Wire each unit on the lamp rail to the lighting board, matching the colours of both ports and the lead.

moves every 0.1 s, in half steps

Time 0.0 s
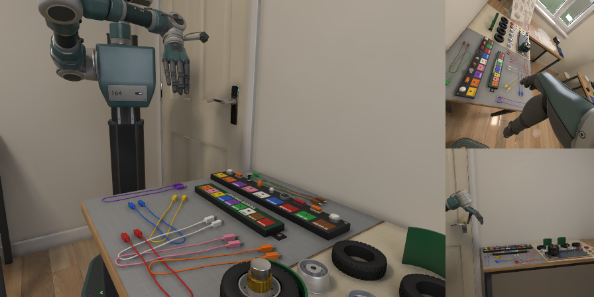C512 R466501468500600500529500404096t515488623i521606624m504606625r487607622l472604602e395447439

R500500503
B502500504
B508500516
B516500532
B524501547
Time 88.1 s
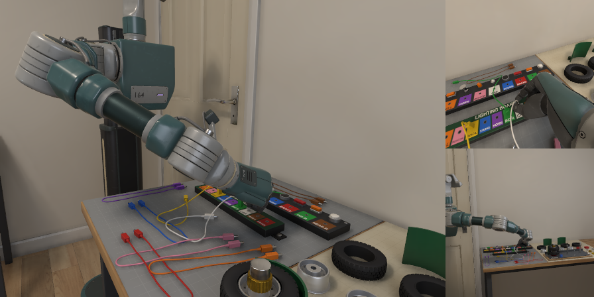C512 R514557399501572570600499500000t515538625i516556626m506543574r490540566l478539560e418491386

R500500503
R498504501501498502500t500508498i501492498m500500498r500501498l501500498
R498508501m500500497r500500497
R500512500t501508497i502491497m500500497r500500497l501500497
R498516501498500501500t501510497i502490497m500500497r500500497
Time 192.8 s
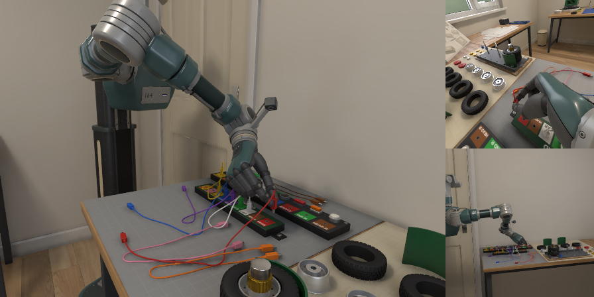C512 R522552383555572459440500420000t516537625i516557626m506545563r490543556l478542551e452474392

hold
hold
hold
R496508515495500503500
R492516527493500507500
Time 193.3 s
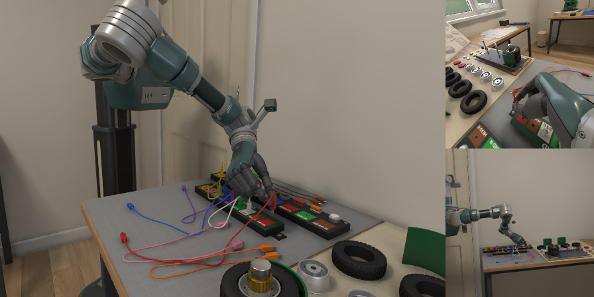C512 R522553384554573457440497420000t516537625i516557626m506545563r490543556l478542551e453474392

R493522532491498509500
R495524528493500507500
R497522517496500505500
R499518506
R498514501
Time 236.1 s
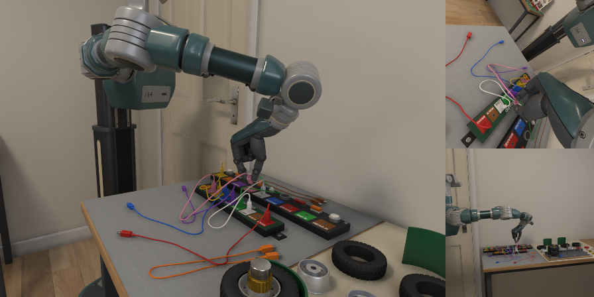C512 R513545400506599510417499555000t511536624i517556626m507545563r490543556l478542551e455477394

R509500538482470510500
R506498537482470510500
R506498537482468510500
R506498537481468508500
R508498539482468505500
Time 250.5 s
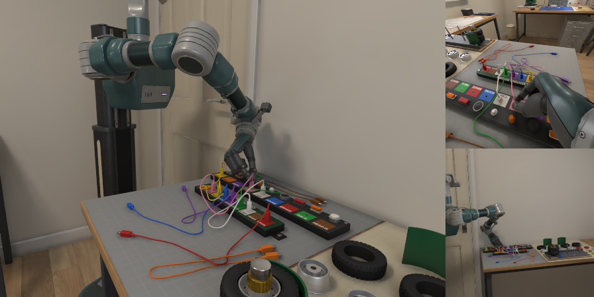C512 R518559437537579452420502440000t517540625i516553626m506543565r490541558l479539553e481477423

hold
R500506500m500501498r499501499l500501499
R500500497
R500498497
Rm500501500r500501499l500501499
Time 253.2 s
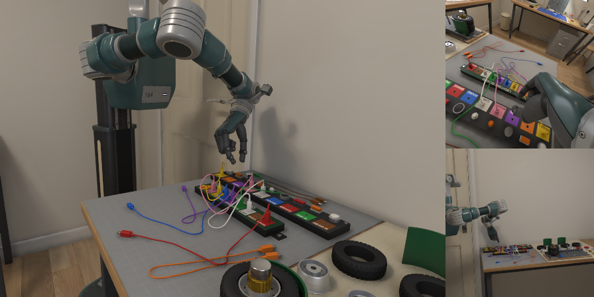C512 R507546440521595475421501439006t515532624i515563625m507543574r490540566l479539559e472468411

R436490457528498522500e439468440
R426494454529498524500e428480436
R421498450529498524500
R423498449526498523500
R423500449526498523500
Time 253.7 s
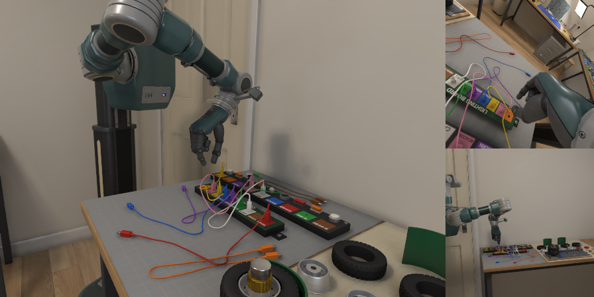C512 R487545427501600502422501438006t515532624i515563625m507543574r490540566l479539559e452464394

R423500449526498523500
R421502450526500523500
R421502450526500523500
R421506450529498524500
R424512451529498524500e421516475
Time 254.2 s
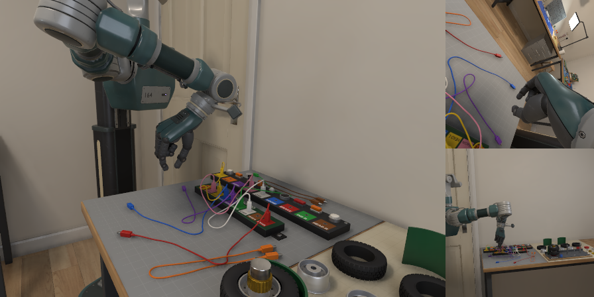C512 R467545416482595525422501438006t515532624i515563625m507543574r490540566l479539559e429469382

R429526455526498523500e442520484
R438544460526498523500
R450556467526498523500
R464558474526498523500
R477550484522498521500
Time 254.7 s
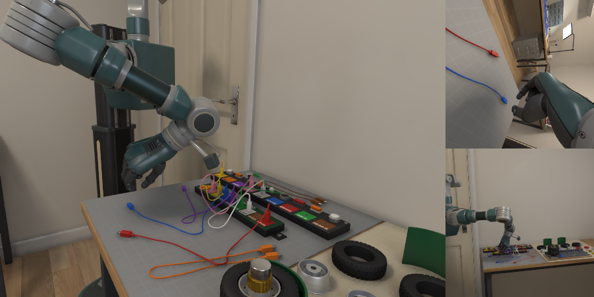C512 R449556404460577550423501437006t515532624i515563625m507543574r490540566l479539559e420477379

R488534494518500515500
R497518500511500509500
hold
R500500503
hold
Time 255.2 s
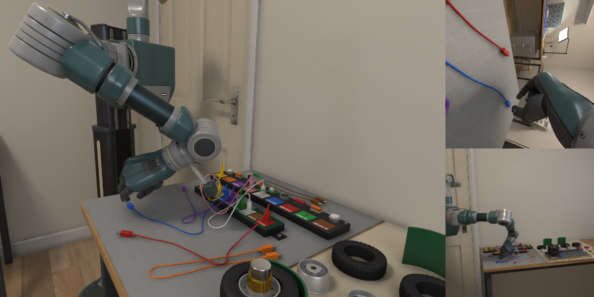C512 R447561404454568557423501437006t515532624i515563625m507543574r490540566l479539559e423481380

hold
hold
R494504509500498500500
R490512517498496501500
R488516518498496501500
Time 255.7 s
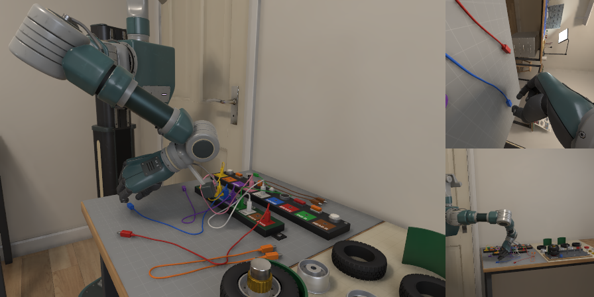C512 R446563405453569555424500435006t515532624i515563625m507543574r490540566l479539559e423481380

R492518513
R493518507
R496518505
R498514504
R500508503
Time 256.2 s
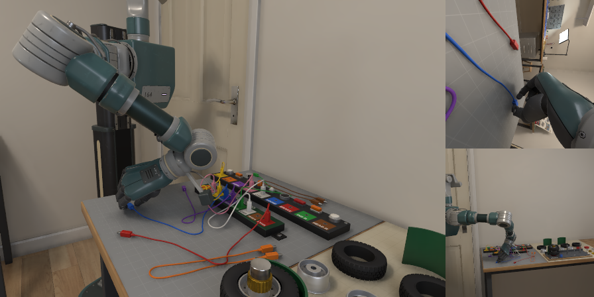C512 R445567407452568555424500435006t515532624i515563625m507543574r490540566l479539559e424484380

R501504502
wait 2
Rt500502500i500498500
Rt501503499i501497499m500500498r500501498l500500498
Rt501503499m500500497r500500497
Rt500503499i500497499m500500497r500500497l500500497
Rm500500497r500500497
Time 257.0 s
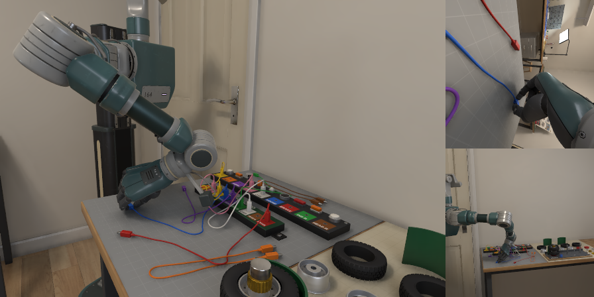C512 R445568406453569555424500435002t515535623i516560624m507543571r490540563l479540557e424484380

Rt500501500i500499500l500501498
Rm500500498r500501498
hold
R498494504
R498488504
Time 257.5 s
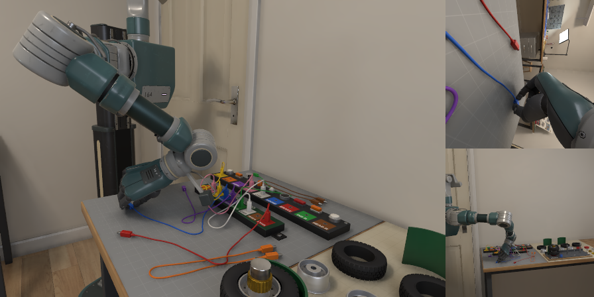C512 R445567407453569555424500435001t515535623i516559624m507544568r490541561l479541555e424484380

R500482503
R502478499
R509472489
R515470482e504480502
R514482488e506486501
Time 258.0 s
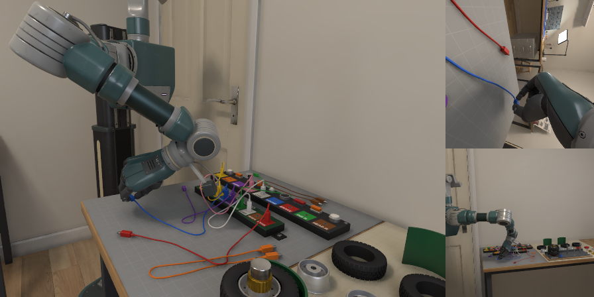C512 R447561404453569555424500435001t515535623i516559624m507544568r490541561l479541555e423481380

hold
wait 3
R500500503r500500501
Rm500500501
R498500504
Rt500499500
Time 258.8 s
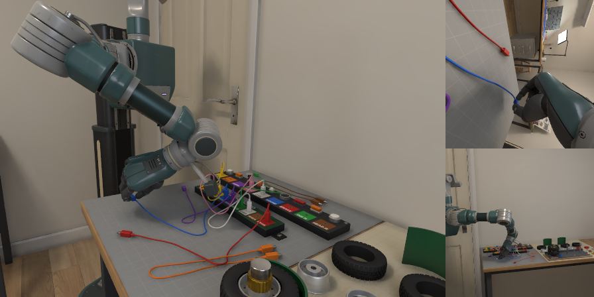C512 R447561404453569555424500435001t515535623i516559624m507544569r490541561l479541555e424480380

R498500501
hold
R500498503t500501500
R501490502498500497500i500499500m500500499r500500499
R503482498494500495500t500497501i499503501m499500502r500500502l500500503
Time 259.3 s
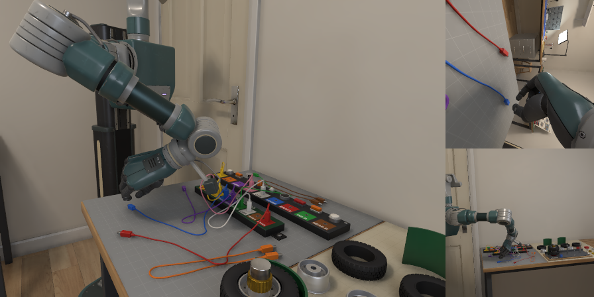C512 R447560403454570554424500435001t515535623i516559624m507544569r490541561l479541555e423480380

R502480496494500495500t500496501
R502488499495500496500
Rm500500502r500500502
Rm500500502l500499501
Rt500504500i500497500m500500503r500499502l501498502
Rt500505500i501496500
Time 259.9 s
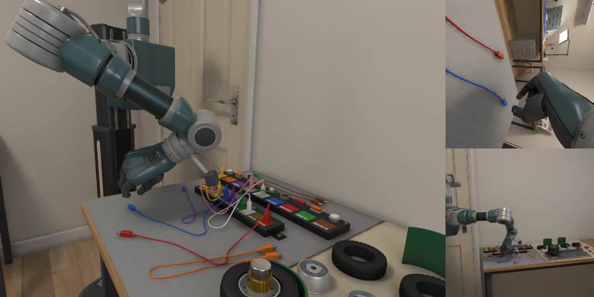C512 R448558403455572552424500435005t515532624i515562625m506543573r490540565l479539559e421478380

Ri501495500
Rt500504500i501495500
Rt500504500i500495500
Rt500504500i500495500
Rt500504500i501495500
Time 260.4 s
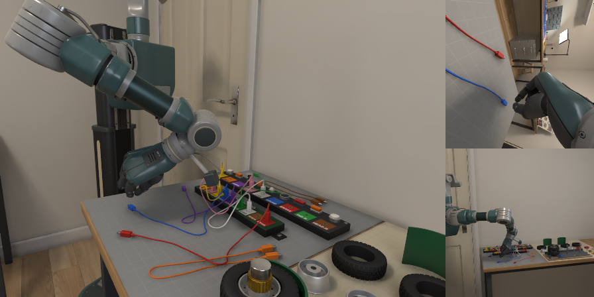C512 R448558403455572552424500435000t515539624i516554626m506543574r490540566l479539560e421478380

Ri501497500
Rt500505498i501494498m500500499l500501499
Rt500510497i501489496m500500497r500500497l500500497
Rt500505498i500494498
Rm500500497r500500497l500500497
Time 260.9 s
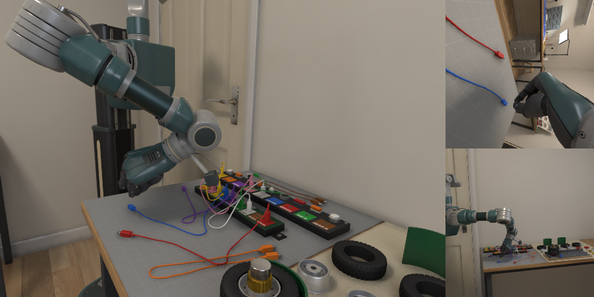C512 R448558403455572552424500435000t515541624i517552626m506543571r491540563l479539557e421478380

Rm500500497r500501498
R498502504t501505499
R493510507t500500499i500500499m500500501r500500501l500500501
R491514509t500494500i499507500m500500504r499500502l500500502
R493500507t500491500i499511500m500500505r500499503l500499502
R500482503m500500502r500500502l500500502
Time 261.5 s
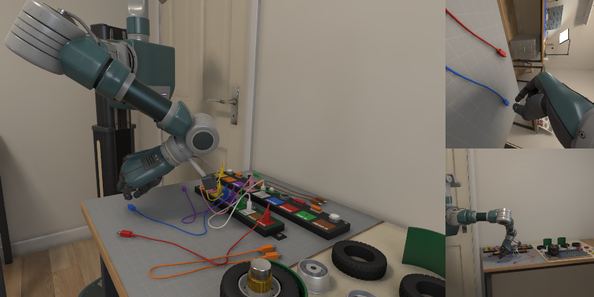C512 R447560404455572552424500435000t515535624i516557625m506543573r490540564l479539558e421479380

R509470491m500500501r500500502
R514470485l500500501
R510482490
R503496498
R500502503
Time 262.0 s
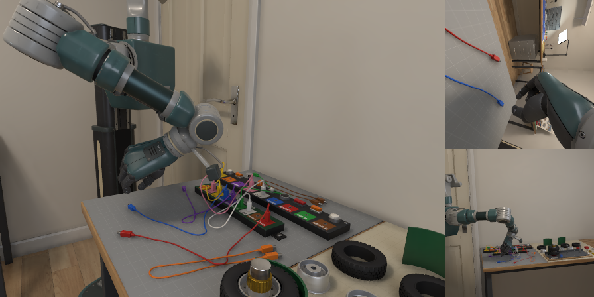C512 R449555401455572552424500435006t515531624i516562626m506544574r490540566l478539559e421477380

hold
hold
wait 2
R500502503500498500500
R501504504500496500500
R500510507500494500500
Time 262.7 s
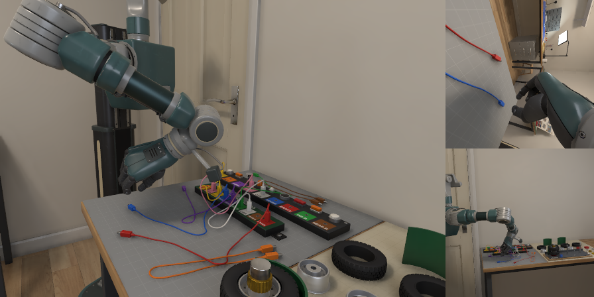C512 R449556401454572552425500434006t515531624i516562626m506544574r490540566l478539559e421477380

R501516509500492500500
R501520509500490500500
R500518507500490500500
R499514506500492500500
R499508506500494500500
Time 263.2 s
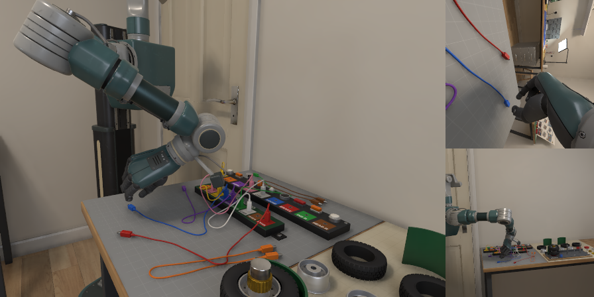C512 R449560403450572548431500428006t515531624i516562626m506544574r490540566l478539559e425480380

R500502503
hold
hold
hold
R493506507
R489512512
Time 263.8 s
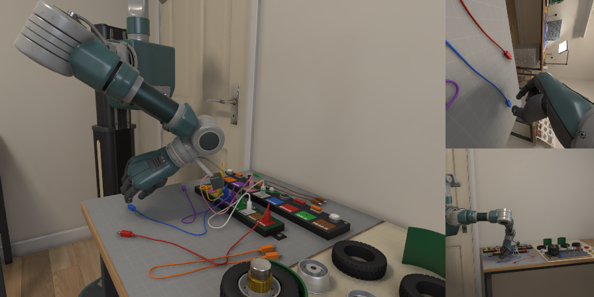C512 R448562403449572548432500427006t515531624i516562626m506544574r490540566l478539559e425480380

R488518514
R491520511
R493520507
R496516505
R498512504
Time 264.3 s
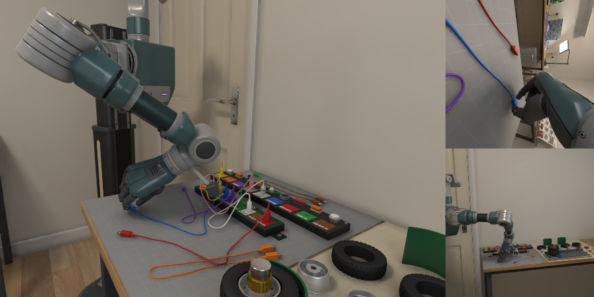C512 R446567405449572548432500427006t515531624i516562626m506544574r490540566l478539559e425483380

R500510503
hold
hold
Rt500503500i500498500
Rt500505500i500496500
R500500503t500505500i500495500
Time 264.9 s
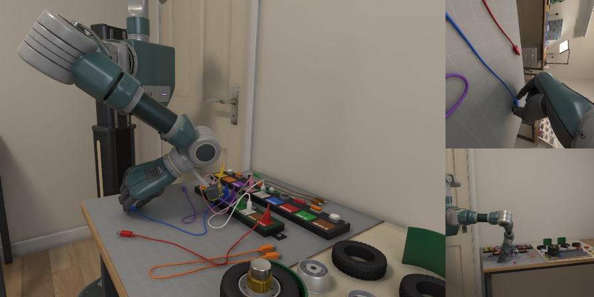C512 R446568405449572548432500427004t515534624i515562626m506543574r490540566l478539559e426483381

Rt500505500i501494500
Rt500504500i501493500
Ri501491499
Rt500503499i501493498
Rt501508497i502489496m500500497r500501498l501501498
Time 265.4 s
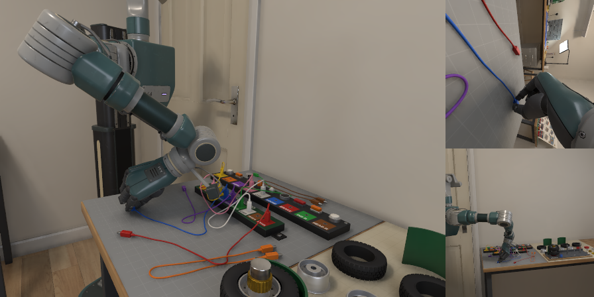C512 R446567405449572547432500427000t515537625i515558627m506543574r490540566l478539559e426483381

Rt501509497r500500497l501501497
Rt501511497i502488496m500500497r500500497
Rt501510497m500500497r500500497l501500498
Rm500500497r500500497l501500498
Rm500500497r500500497l500500498
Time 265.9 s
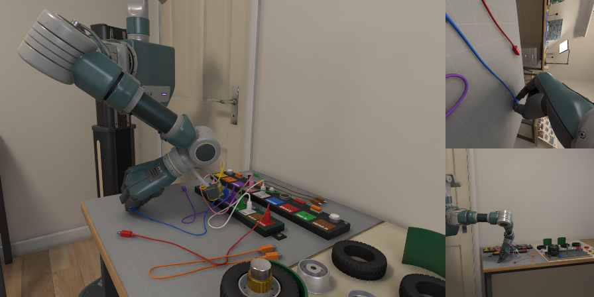C512 R446568405449572547432500427000t515538624i516558626m506544569r490540561l479540555e426483381

R500498503t501512496i502485495m500500497r500500497l500500498
R500478503t502517493i504480492m500500497l500500498
R501454504499498498500t502517494i503481493m500500497r500501498l500501498
R504438509493496493500t501511496i501487495m500500497e483460497
R513432515488492486500t502509497i501489496m500501498r499501498l500501499
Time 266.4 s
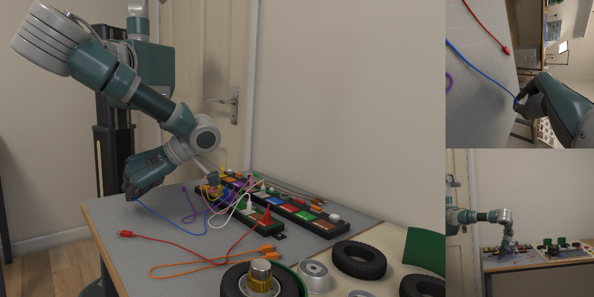C512 R447560405450574545433500426000t514538624i516557626m506544565r490541558l479540552e423479380

R525432522483490480500m500501498r499501499l500501499
R534438527481488477500i502489497
R546450534480486475500r500502499
R557464536479486473500
R566480534480486475500
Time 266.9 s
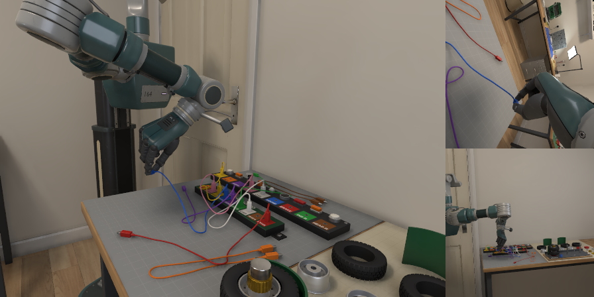C512 R458546411464590525442500418000t515537624i516557627m506545563r490543556l478541551e426469382

R569492532482488474500e555478520
R570496529483488473500e558466527
R569496525482486471500e555464530
R570498519484486470500e543476523
R572498515484486470500
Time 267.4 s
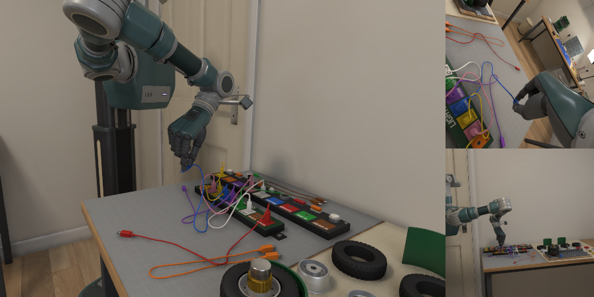C512 R478545417487599507453500412000t515537624i516557627m506545563r490543556l478541551e442462389

R573498510487486470500
R576500508487486470500
R576500503485486469500t502511497i501488496
R579500501487486468500t503513496i502486495
R580500495487488468500t503515495i502484494
